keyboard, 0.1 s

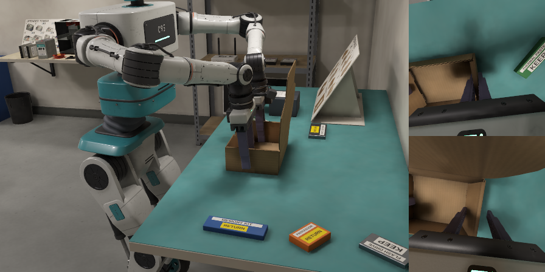R 104 538 1132, 10 100 1, -29 4 -96, 61. L 171 561 1348, 9 100 -3, 29 0 96, 9. Base. Camera 1379, -2 38 93, 100 5 0

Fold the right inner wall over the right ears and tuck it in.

R> d1 r1 x1 L> x4
